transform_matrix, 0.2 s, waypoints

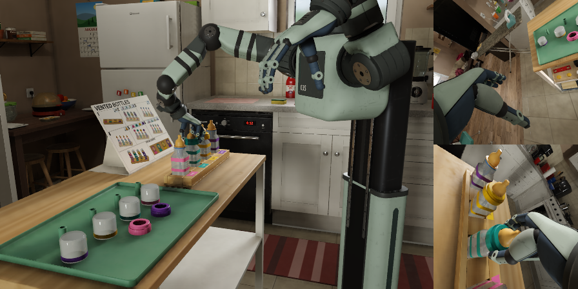R 392 -412 131, 0 -1 -100, -98 -22 1, 50, tips 12 9 104, 20 71 105, 5 71 105, -8 36 47. L 385 409 395, 0 0 -100, -100 0 0, 81, tips 13 10 103, 18 -89 104, 3 -90 105, -11 -90 102. Base. Camera 667 977 442, -25 -94 -23, -96 26 -1
right matrix: 0.219 -0.976 -0.004 0.392 -0.976 -0.219 -0.008 -0.412 0.007 0.005 -1.000 0.131; gripper: 0.050; thumb: 0.012 0.009 0.104; index: 0.020 0.071 0.105; middle: 0.005 0.071 0.105; ring: -0.008 0.036 0.047
left matrix: 0.000 -1.000 -0.001 0.385 -1.000 0.000 -0.002 0.409 0.002 0.001 -1.000 0.395; gripper: 0.081; thumb: 0.013 0.010 0.103; index: 0.018 -0.089 0.104; middle: 0.003 -0.090 0.105; ring: -0.011 -0.090 0.102
base: 0.000 0.000 0.000

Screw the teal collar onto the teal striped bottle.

right matrix: 0.229 -0.973 0.000 0.394 -0.973 -0.229 0.001 -0.411 -0.001 0.000 -1.000 0.127; gripper: 0.035; thumb: 0.013 0.019 0.103; index: 0.020 0.065 0.105; middle: 0.005 0.066 0.104; ring: -0.008 0.035 0.047
left matrix: 0.000 -1.000 -0.001 0.386 -1.000 0.000 -0.001 0.409 0.001 0.001 -1.000 0.394
base: 0.000 0.000 0.001
